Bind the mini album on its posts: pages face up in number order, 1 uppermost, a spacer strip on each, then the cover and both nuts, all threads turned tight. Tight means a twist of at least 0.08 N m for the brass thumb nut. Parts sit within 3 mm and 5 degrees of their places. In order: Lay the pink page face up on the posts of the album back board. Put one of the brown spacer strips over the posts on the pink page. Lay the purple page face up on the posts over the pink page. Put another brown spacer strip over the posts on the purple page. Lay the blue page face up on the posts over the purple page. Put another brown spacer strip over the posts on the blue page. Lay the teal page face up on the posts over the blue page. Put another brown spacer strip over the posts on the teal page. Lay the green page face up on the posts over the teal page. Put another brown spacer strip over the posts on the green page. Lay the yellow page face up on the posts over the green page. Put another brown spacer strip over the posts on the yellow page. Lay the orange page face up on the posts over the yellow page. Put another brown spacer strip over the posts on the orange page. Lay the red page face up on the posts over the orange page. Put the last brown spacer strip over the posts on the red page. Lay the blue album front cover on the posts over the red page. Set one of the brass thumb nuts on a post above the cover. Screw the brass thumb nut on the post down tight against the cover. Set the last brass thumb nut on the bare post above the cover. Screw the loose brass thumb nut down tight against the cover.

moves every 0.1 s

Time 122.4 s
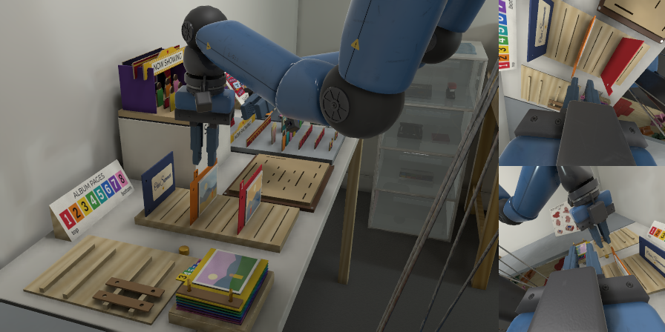C524 R502574471463508407409519538018e586541481 L482592454495600501599505484016e536543391

R491497532510493512500 L497506532500516500500
R491497531510493512500 L497513527500514500500
R492498524508495509500 L497522516500508500500
R495498515505496506500 L498528505
R498499506 L499526499
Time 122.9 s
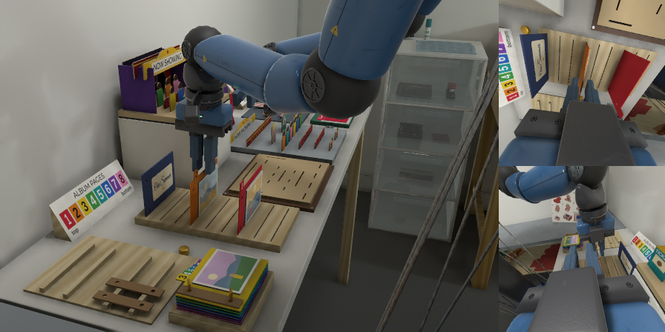C524 R498573485470514406404498530018e573532494 L480603464496600501595504468016e531540400

R500499501501500501500 L500519498501500501500
L500510499
hold
hold
hold
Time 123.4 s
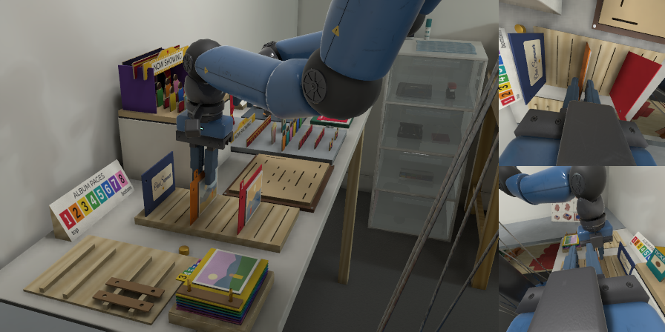C524 R498573485470515406405497530018e573532494 L480607464495600502595506468016e531540399

L500500500500500500484
hold
hold
hold
hold
hold
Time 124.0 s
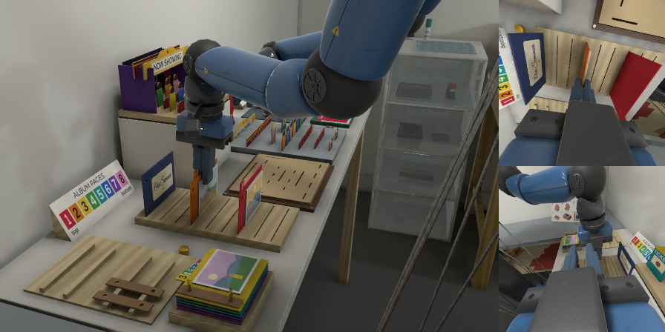C524 R498573485470515406405497530018e573532494 L480607463495600502595505468004e531540399

hold
hold
L500492500
L501483500501500500500
L502476498503500499500
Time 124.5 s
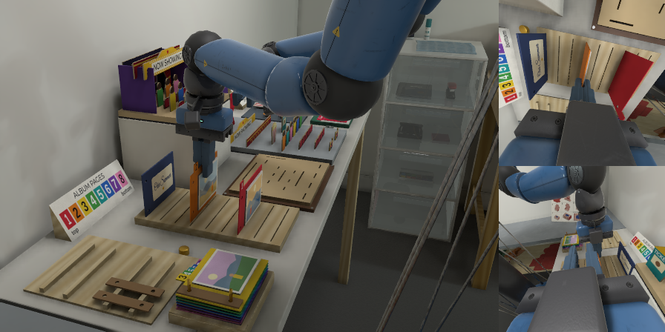C524 R498573485470515406405497530018e573532494 L480602464495600503595505469004e532540399

L504473495507500498500
L506472493511500496500
L507473491514501494500
L507473490515501493500
L507473490516500494500
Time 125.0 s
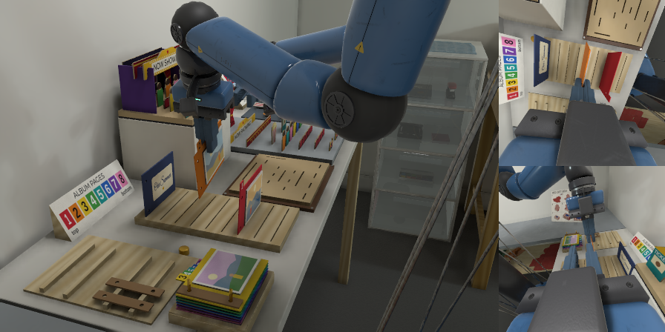C524 R498573485470515406405497530018e573532494 L484587459504596527595505469004e536543389

L507473491516500494500
L508473491515500493500
L507472491515500493500
R500500498 L507473491515500494500
R497501492 L506480493512500496500
